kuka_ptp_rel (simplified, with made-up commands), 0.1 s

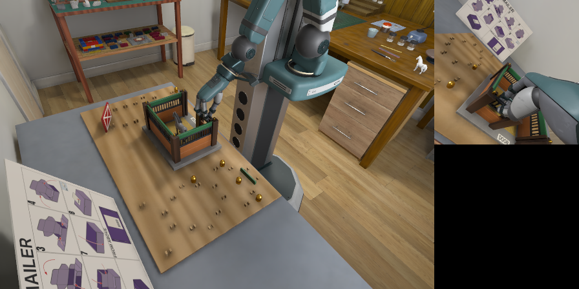R joints 95 12 143 -15 -5, 37 -414 129, -5 -5 -100, -2 -100 5, 0, tips 16 38 124, 24 53 126, 6 54 125. Torso joints 607. Base. Camera 589 -786 653, -56 43 -70, 56 83 6

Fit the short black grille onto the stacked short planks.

PTP_REL {A1 -0.01, A2 0.81, A3 -0.04, A4 -0.76, A5 0.00}
